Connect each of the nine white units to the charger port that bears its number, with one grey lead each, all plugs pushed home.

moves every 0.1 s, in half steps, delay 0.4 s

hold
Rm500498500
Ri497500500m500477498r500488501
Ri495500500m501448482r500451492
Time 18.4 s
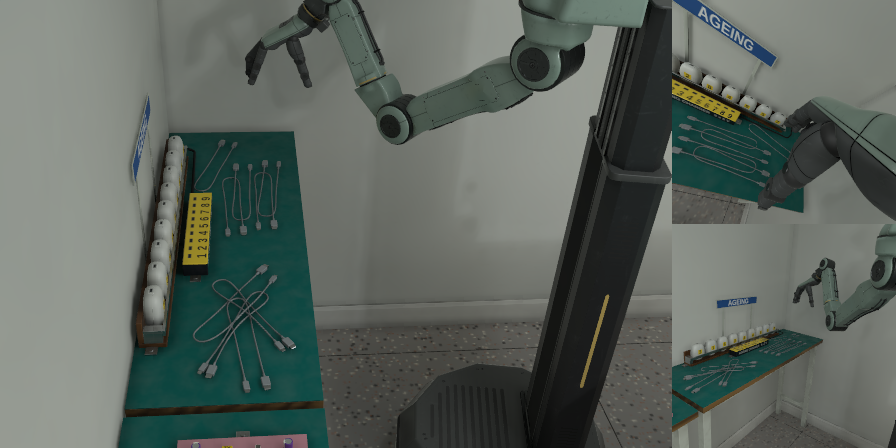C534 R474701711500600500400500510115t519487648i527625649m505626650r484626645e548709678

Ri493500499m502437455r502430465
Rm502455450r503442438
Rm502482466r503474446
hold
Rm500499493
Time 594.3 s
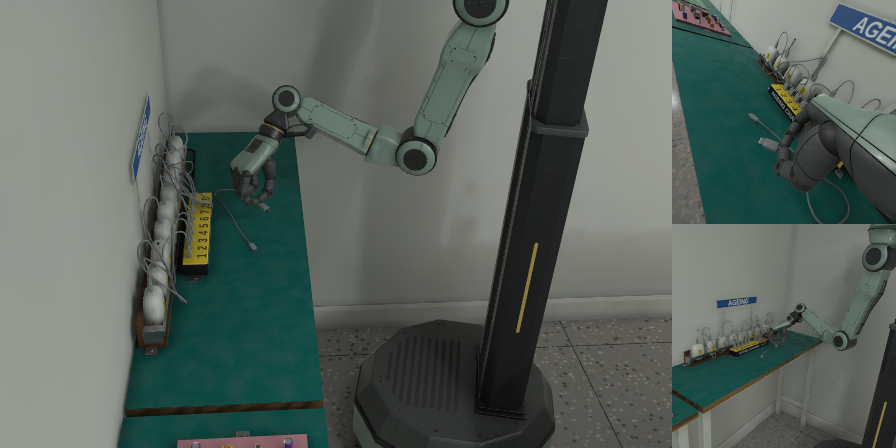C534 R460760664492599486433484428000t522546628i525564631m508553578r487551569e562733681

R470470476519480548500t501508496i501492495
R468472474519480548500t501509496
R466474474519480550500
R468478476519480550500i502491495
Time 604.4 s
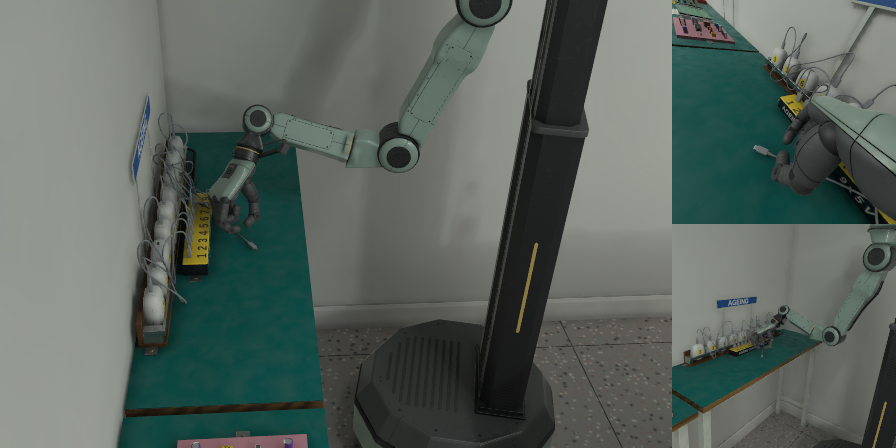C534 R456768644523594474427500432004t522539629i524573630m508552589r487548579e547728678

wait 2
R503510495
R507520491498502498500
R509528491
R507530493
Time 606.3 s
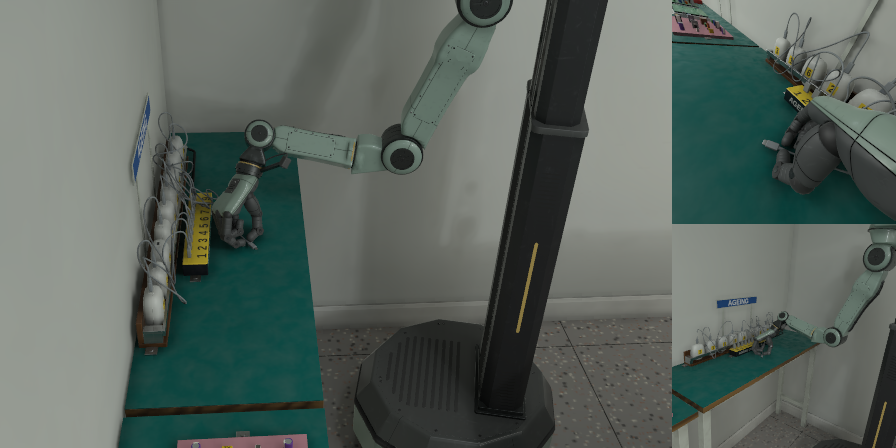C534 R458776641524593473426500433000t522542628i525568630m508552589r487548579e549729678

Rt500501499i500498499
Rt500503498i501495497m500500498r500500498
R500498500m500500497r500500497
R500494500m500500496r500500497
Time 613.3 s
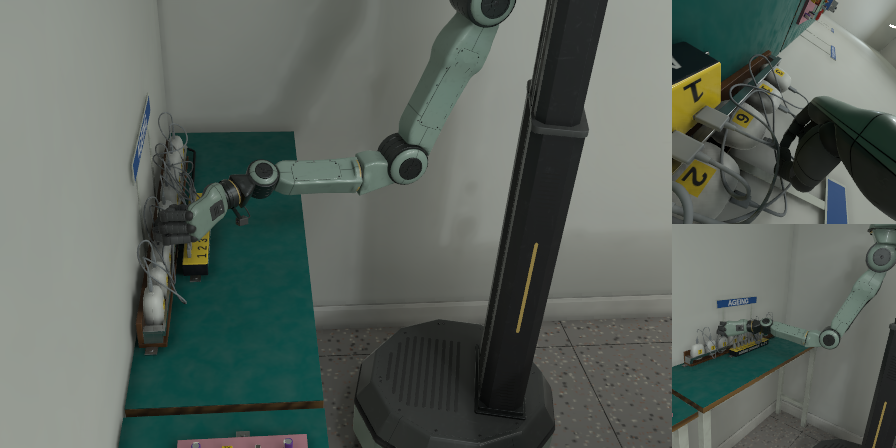C534 R412740604401514497503498400000t522546629i525562631m508553577r486552568e549728664

R502516500t501506497i501494496m500501499
Rt501507497i501493496r500500499
R500514500t502508496i502492495
Rt502509496i502491495
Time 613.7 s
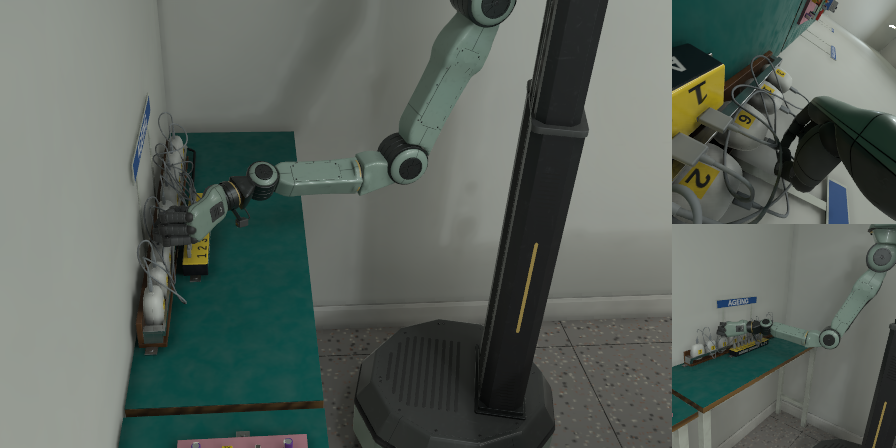C534 R412741604401513497503498400000t521546629i525563631m508553577r486552568e548728664

Rt502509495i502490494
hold
hold
hold
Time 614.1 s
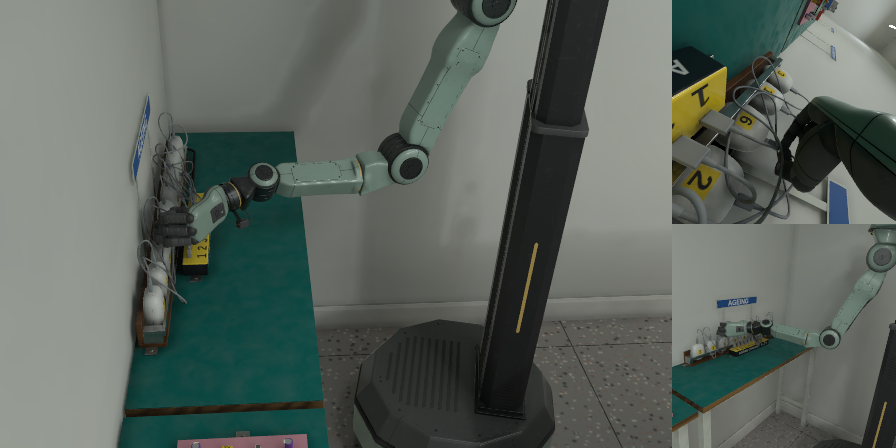C534 R412741604401513497503498400000t522546629i526563631m508554576r486552567e548728664

hold
R502518502
R504518503
R506518503
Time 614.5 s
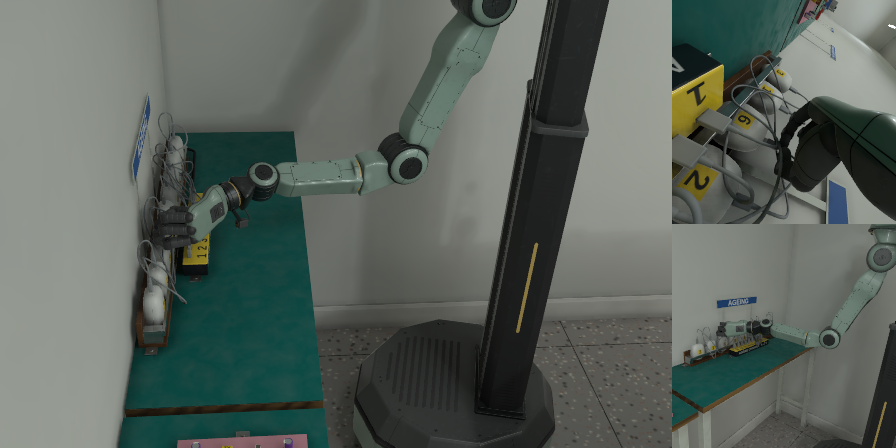C534 R412741604401513497503497400000t522546629i528563632m508554576r486552567e548728664

R506518503
R505518503
hold
hold
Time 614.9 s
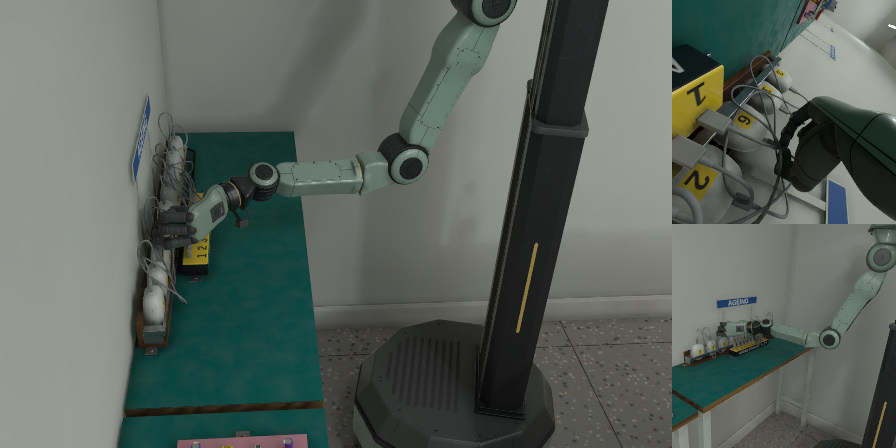C534 R413741604401513497503497400000t522546629i528563632m508554576r486552567e549728664

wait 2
R503520504t502514492i500486490r500500501
Rt503518489i501482487
R503522504
R501522504
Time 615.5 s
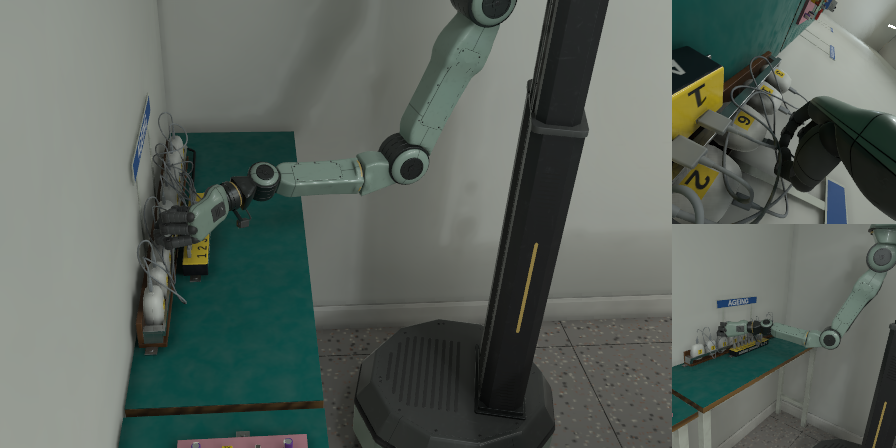C534 R413741604401513497503497400000t522546629i528563632m508554576r486552567e549728664

Rr500500499
R500522502
hold
hold
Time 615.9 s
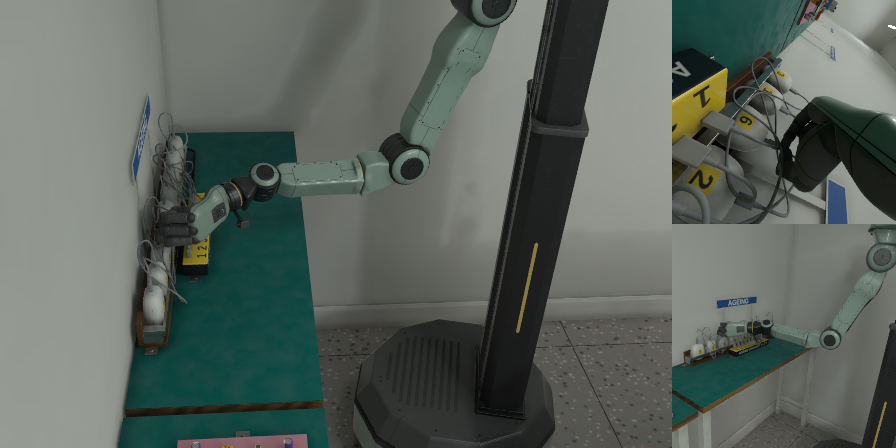C534 R413741604401513497503497400000t520547629i525563631m508554576r486552568e549728665

hold
R500516502t505515491i504484489
R500508502t504513493i503486491
R500502502i503487492
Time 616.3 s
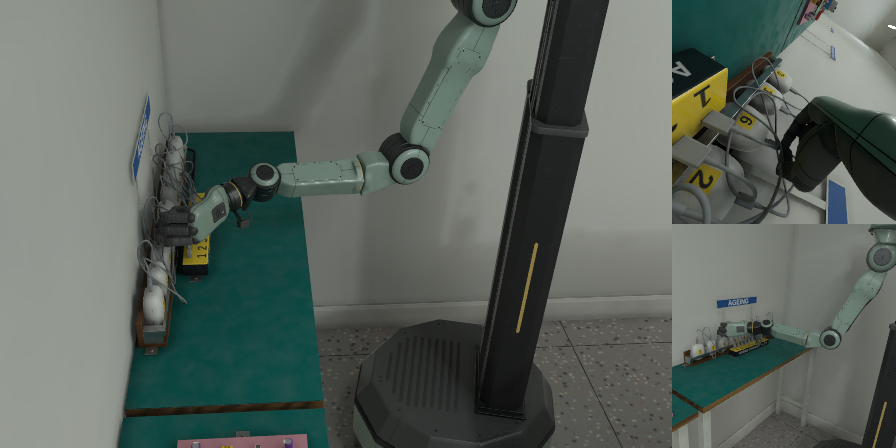C534 R413742604401513497503497400000t520547629i525563631m508554576r486552567e549728665

R500496500t504511494i503488492
R500492500i503488493
R502490498t503509495i502490494
Rt503505497i502493496
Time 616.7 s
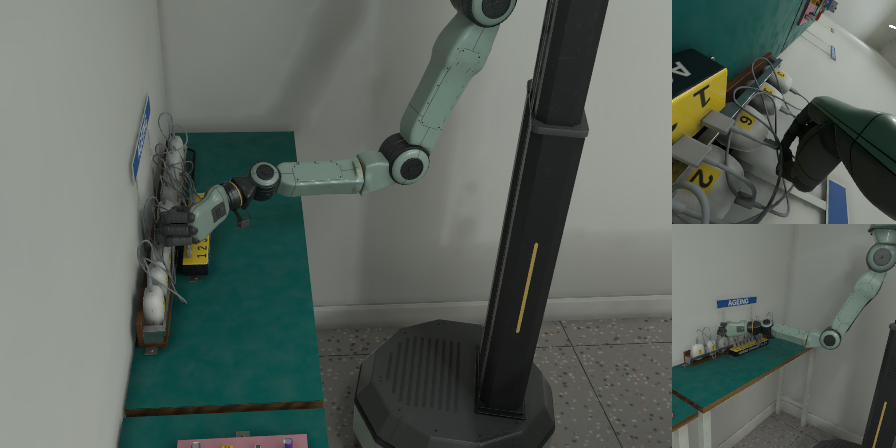C534 R413741604401514497503498400000t520547629i525563631m508554576r486552567e549728665

R500498500t502504498i501494497
Ri501495497
Rt502505498
hold
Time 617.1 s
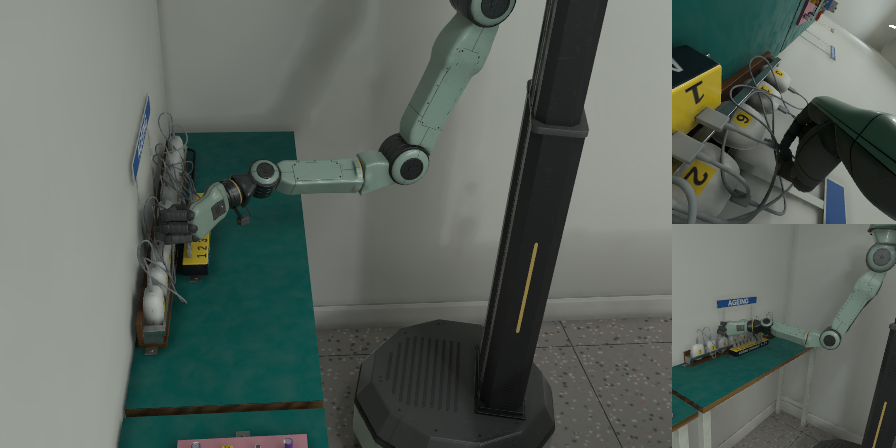C534 R413740604401514497503498400000t520546629i525563631m508554576r486552567e549728665

hold
R502502498
hold
R502502498
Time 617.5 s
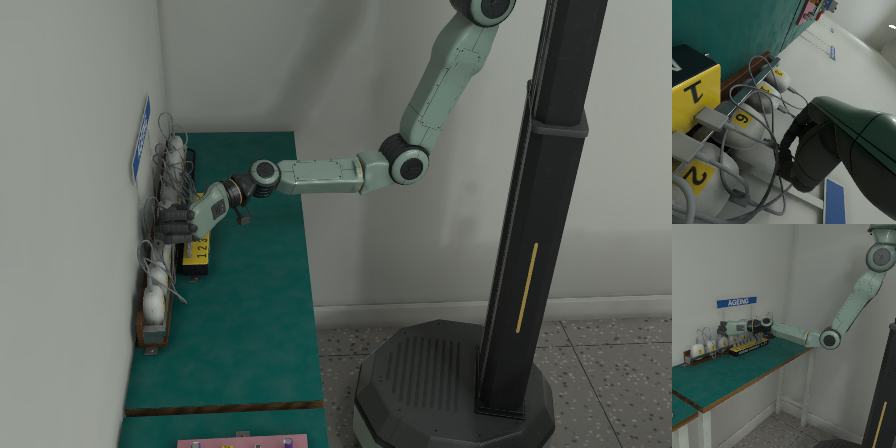C534 R413740604401514497503498400000t521546629i525562631m508554576r486552567e549728665

R502502500
R502504500
R500504500m500499501r500500501
R500504500
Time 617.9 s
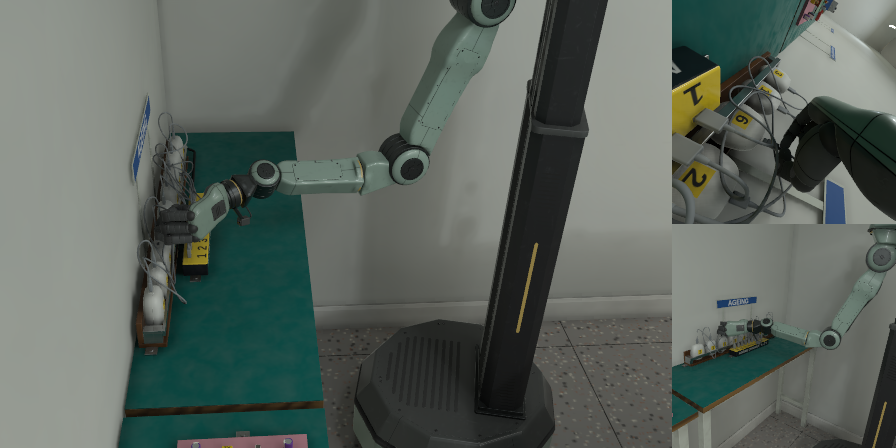C534 R413740604401514497503498400000t521546629i525562631m508554576r486552567e549728665

R500504500
R500508500
R500510500
R500510500i501494496
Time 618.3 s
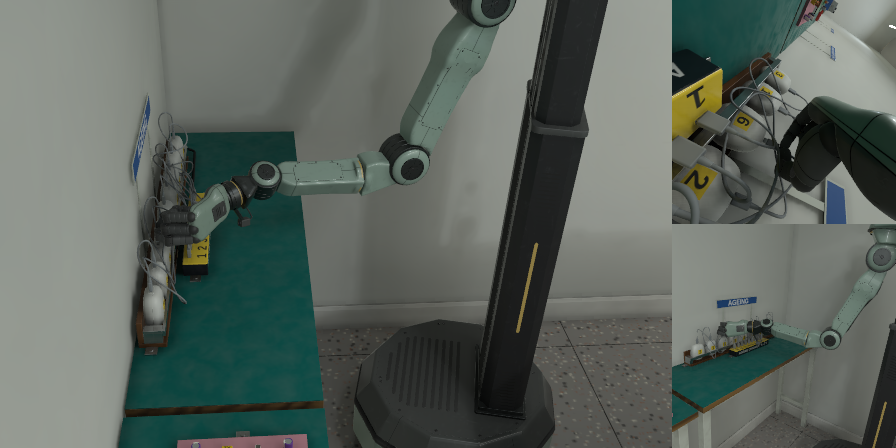C534 R413741604401514497503498400000t521546629i525562631m509554577r486552568e550728665

R500512500t502507497m500501499
R500512500t502508496i501493495r500500499
Ri502492495
Rt503509495i502491494
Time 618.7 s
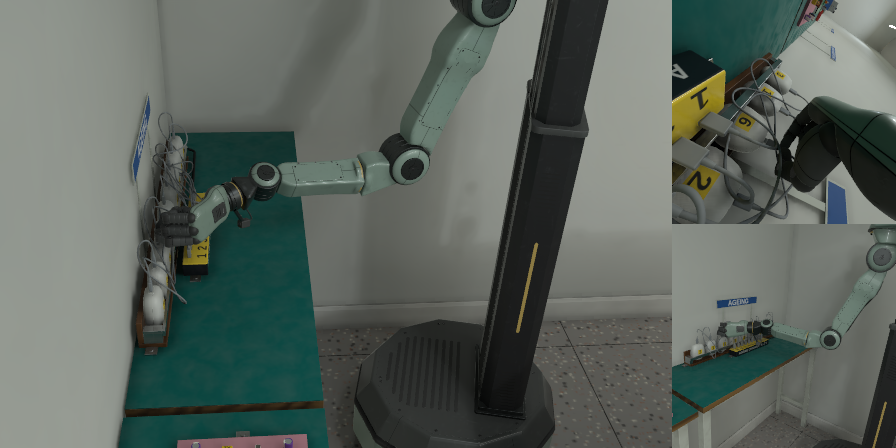C534 R413742604401513497503498400000t521546629i525562631m509553577r486552568e549728664

Ri502490494
hold
hold
R500514502t504514492i503486491m500500501r500500501
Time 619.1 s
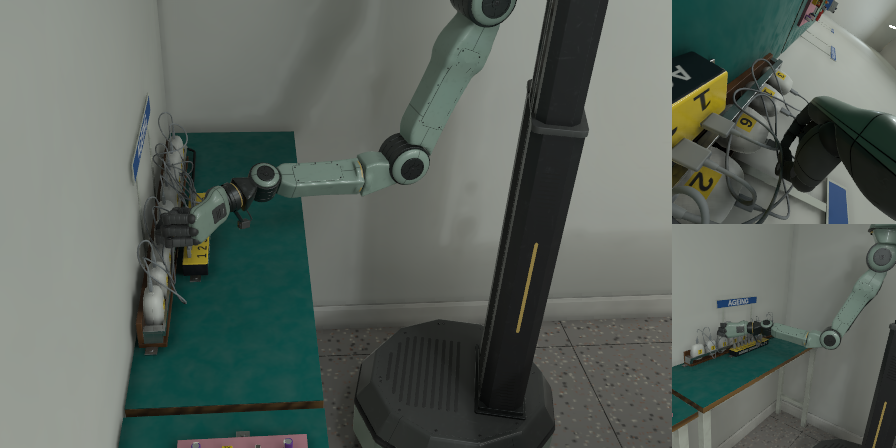C534 R413742604401513497503498400000t521546629i525563631m509554576r486552567e549728664

R500520502t504518490i504483488
R500526502t504518489
R500528500m500500499
R500526500i504482487r500500499
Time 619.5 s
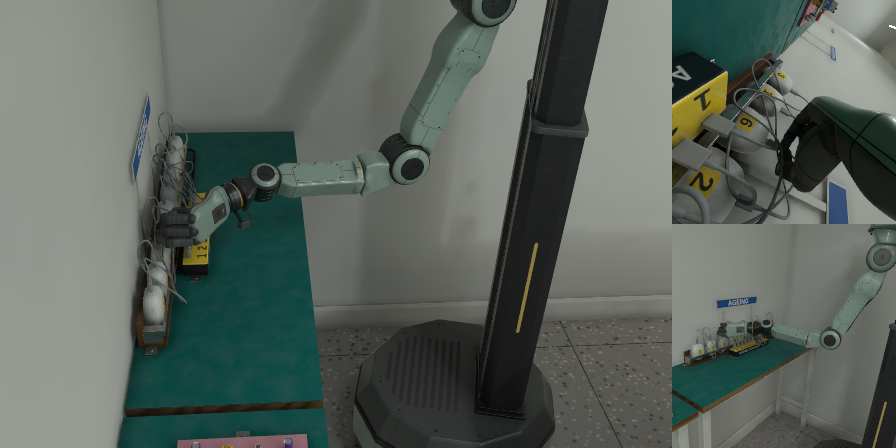C534 R413742604401513497503498400000t521546629i525563631m509554576r486552567e549728665

R500528502
hold
hold
hold
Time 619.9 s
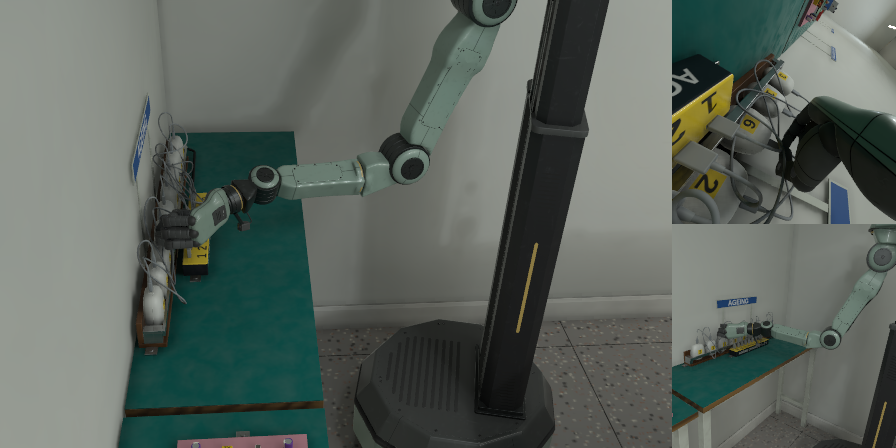C534 R413743604401512497503497400000t520547629i525563631m509554576r486552568e549728664

R500520502
R500512502i504482488
R500506502t504513492i503488491m500499503r500499503
R500502502t503507497i501496496m500498509r501497507
R500500502t502498500i499505499m499499508r500498507
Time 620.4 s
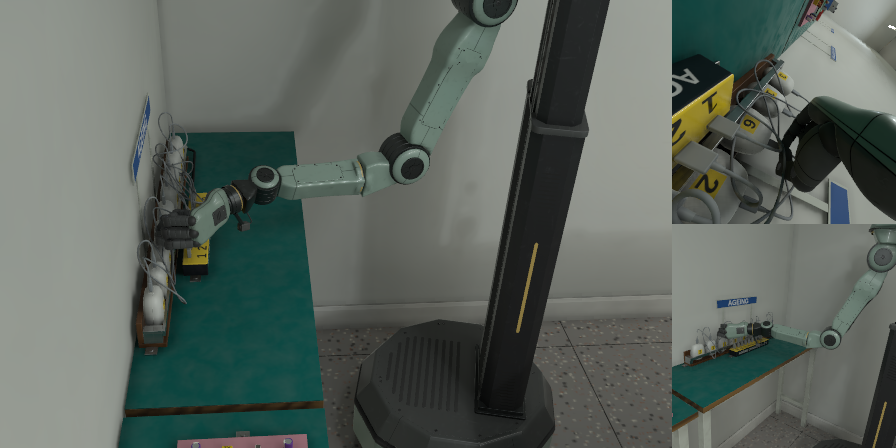C534 R413743604401513497503497400000t520547629i525563631m509554576r486552567e549728664

R500498500t502493500i499510499r500498508
Rt502490500i499511500m500500503r500499506
Rt500494500m500500503
Ri500502500
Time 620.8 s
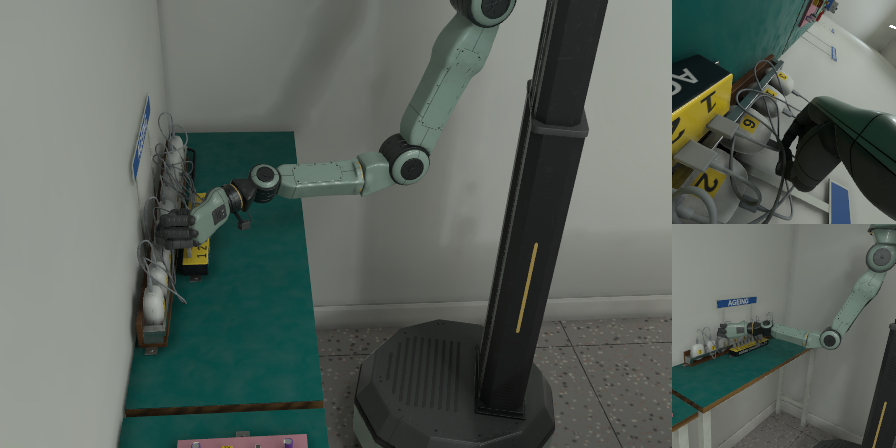C534 R413743604401514497503498400000t522546628i525566630m508553584r486549574e549728665

Ri500499500m500500504r500500501
Rm500500503
hold
R502500502
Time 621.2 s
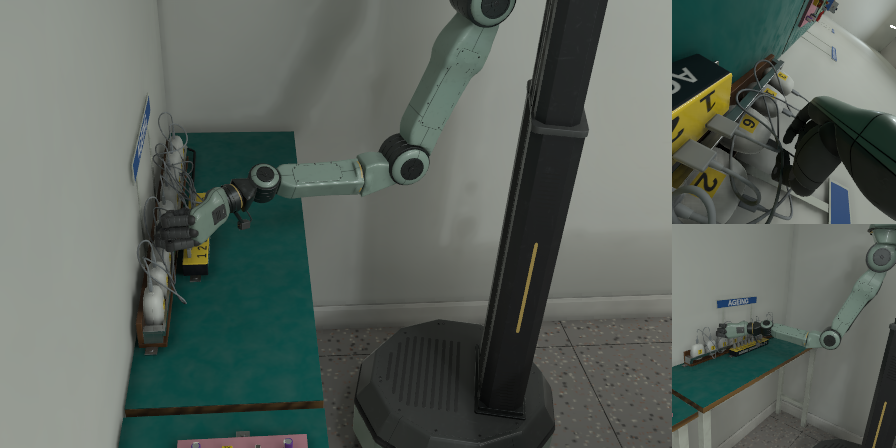C534 R413743604401514497503498400005t522539628i524575630m508553587r486548579e549728665

R508498501
R516494502
R526486500
R534482499
R542476500
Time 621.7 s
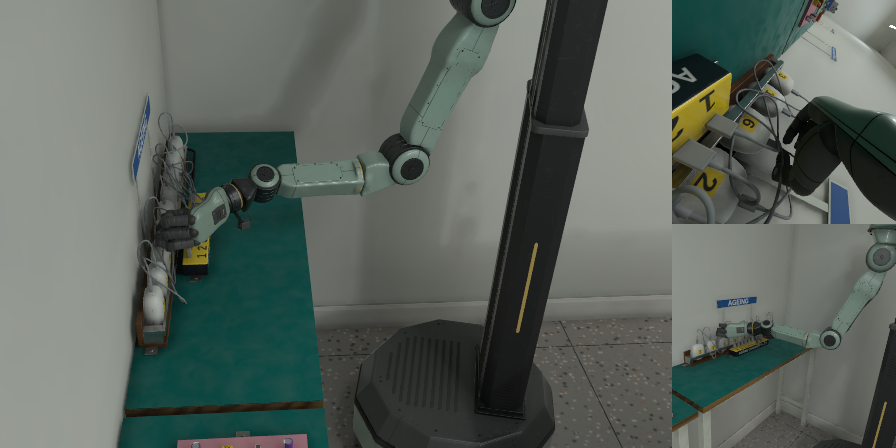C534 R414743604401514497503498400005t522539628i524574630m508553589r486548580e550729665

R545472502
R538474501
R526478500
R514486500
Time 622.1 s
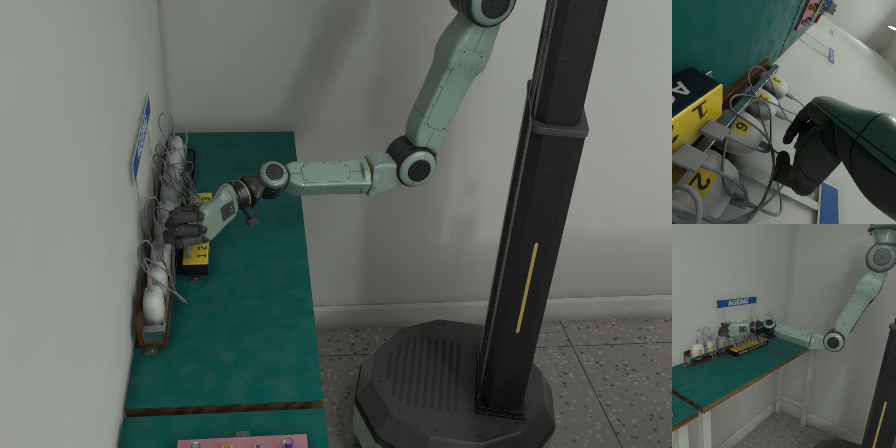C534 R420740604401514497503498400005t522539628i524574630m508553589r486548580e557731667

R506494499
R502498500
hold
hold
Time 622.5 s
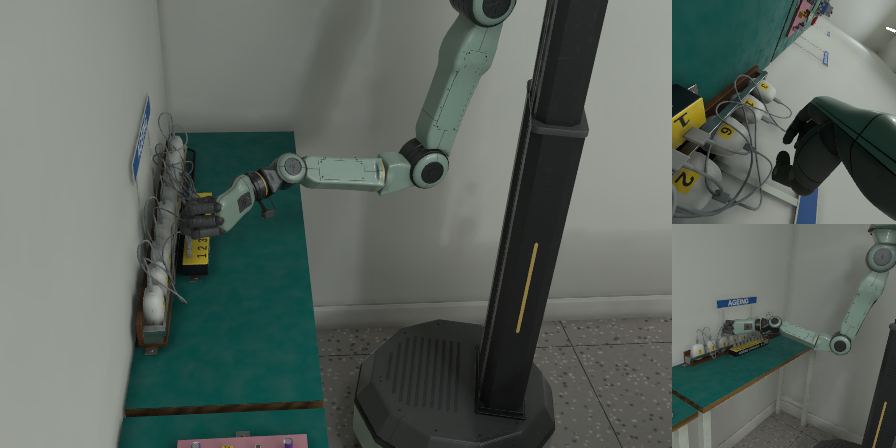C534 R428734605401514497503498400005t522539628i524574630m508553589r486548580e562733668

R521504503
R542512509502500498500
R556536525501496496500
R554562539501494494500
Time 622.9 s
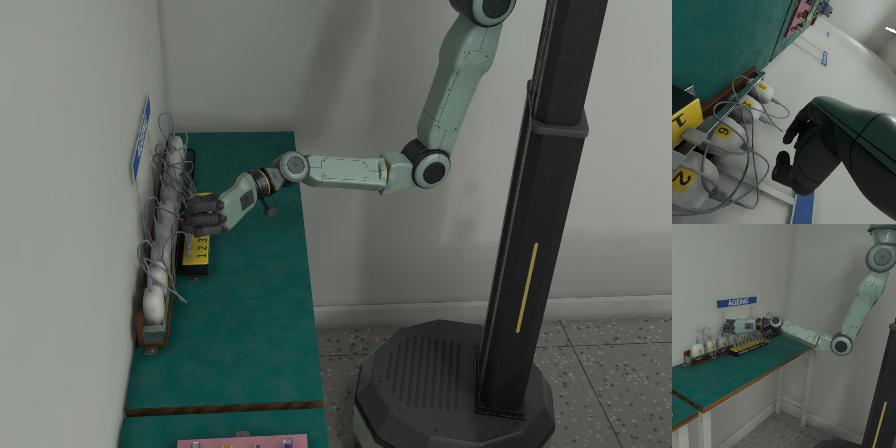C534 R428734605401514497503498400005t522539628i524574630m508553589r486548580e563733668

R522584545501494492500
R486588542503496492500
R467564527501496494500
R469532510501498496500
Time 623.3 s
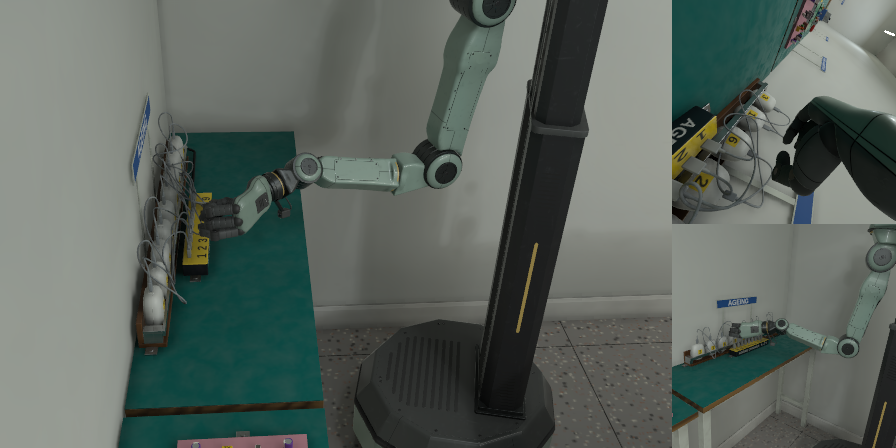C534 R440744611402518494506499400005t522539628i524574630m508553589r486548580e573735673

R480514503
R490506501500500498500
R496504501
R496500501
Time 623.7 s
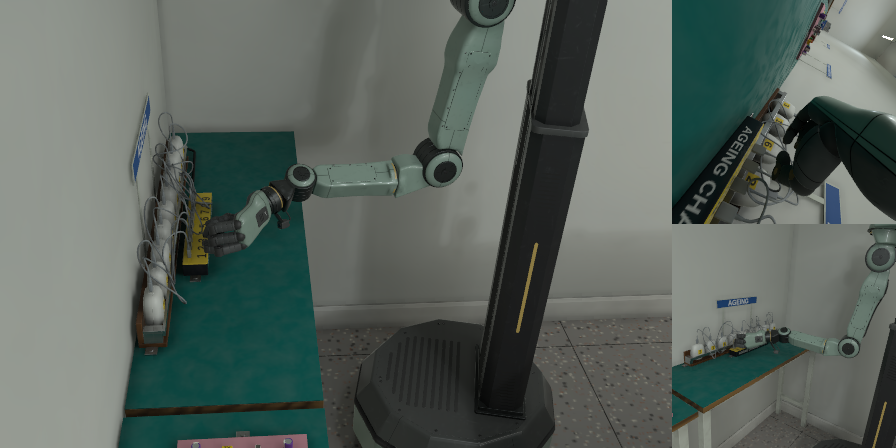C534 R434756616403521492508500400005t522539628i524574630m508553589r486548580e569734673

hold
hold
hold
hold
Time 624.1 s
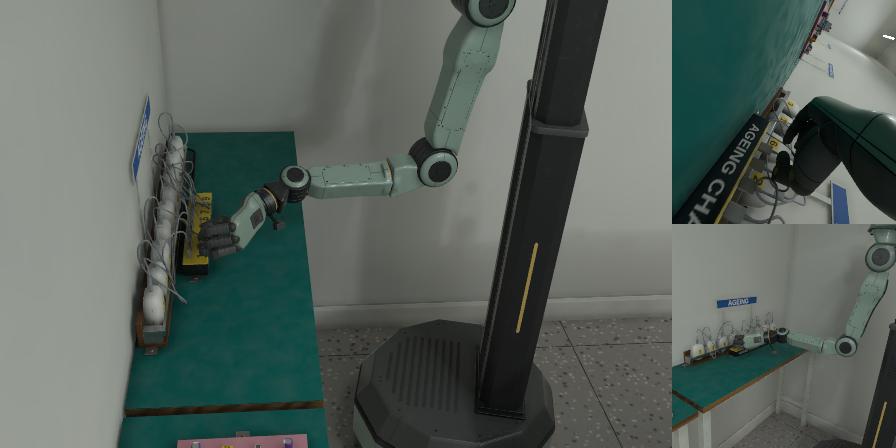C534 R433757616403522492508499400005t522539628i524574630m508553589r486548580e568734672

R492502499
R486504498
R483504496
R483504496
R483502496
R483502496
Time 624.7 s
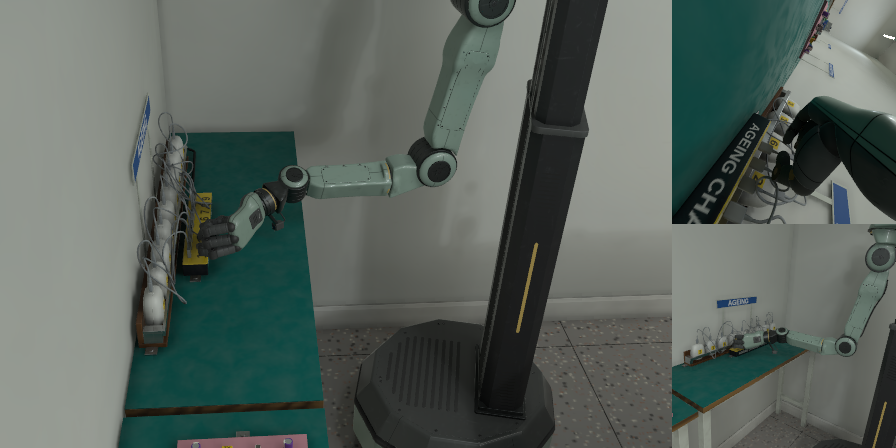C534 R431757616403522492508499400005t522539628i524574630m508553589r486548580e566733672

hold
hold
Rt500501500i500498500
Rt500504500i500495500
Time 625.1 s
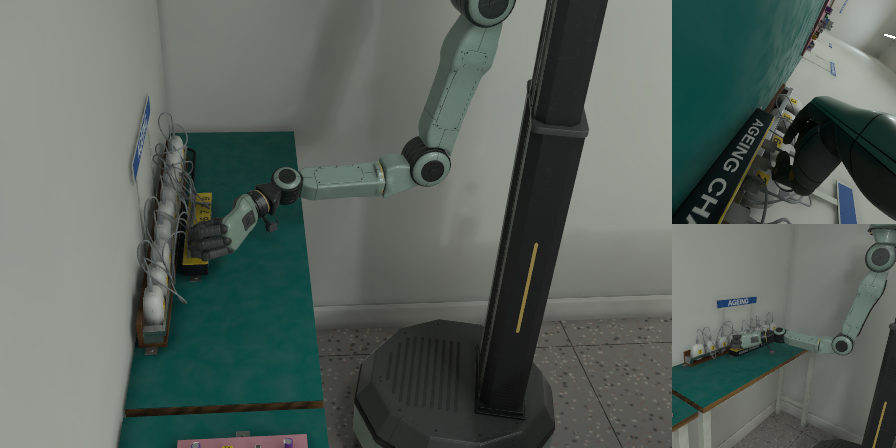C534 R428758615403522492508499400005t522539628i524574630m508553589r486548580e562733671

hold
Rt500504500i501495500
Rt500503500i501495500
Rt500503500i500495500
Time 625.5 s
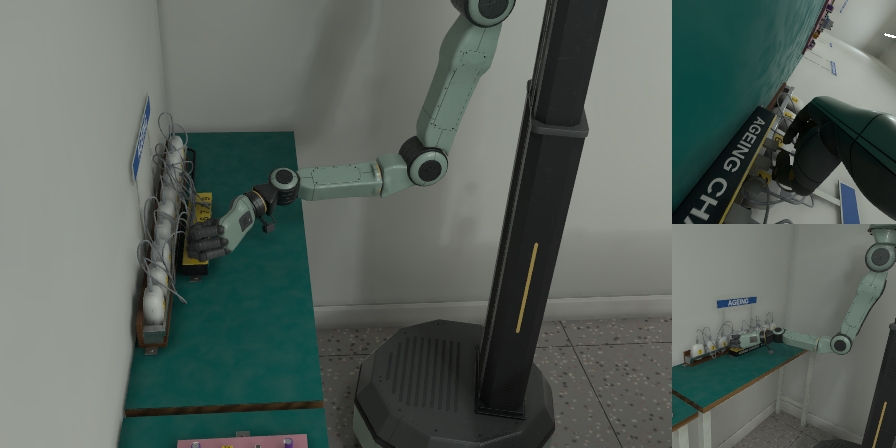C534 R427758615403522492508499400003t522540628i524572631m508553589r486548580e562733671

Rt500503500i500495500
Rt500504500
Rt500499500i500499500
Rt501503498i501497498m500500499r500500499
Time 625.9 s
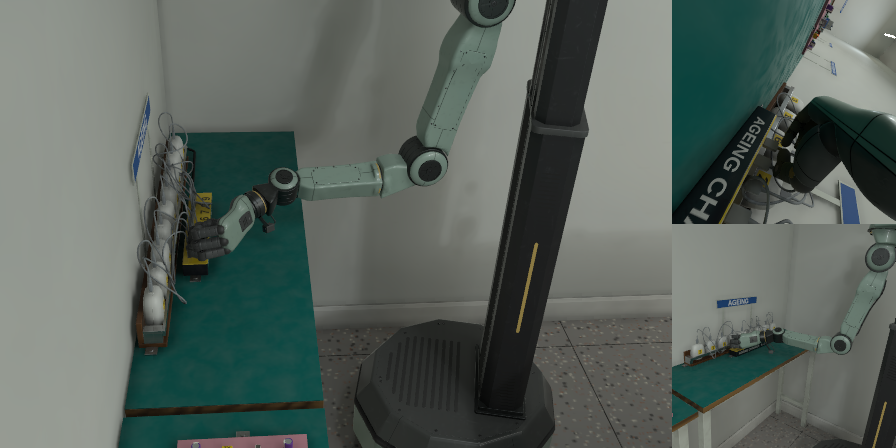C534 R427758615403522492508499400000t522544629i525566631m508553589r486548580e562733671

Rt501504498i501496498m500500497r500501497
Rm500500496r500500496
Ri501496498m500500496r500500496
R498502500t501505497i501495497m500500496r500500497
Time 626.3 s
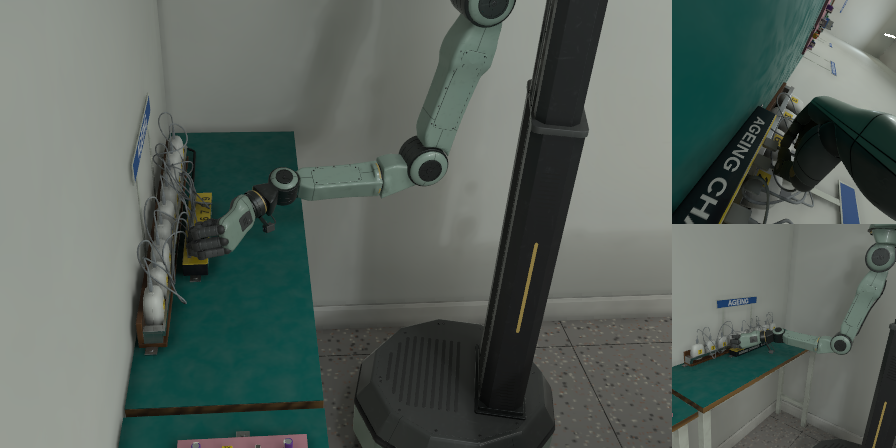C534 R427758615403522492508499400000t522546629i525563630m508553589r486548579e562733671

R501508504t501506497r500501498
R501516506i501494497
R503522504t501507497i501493496
R503524504r500500499
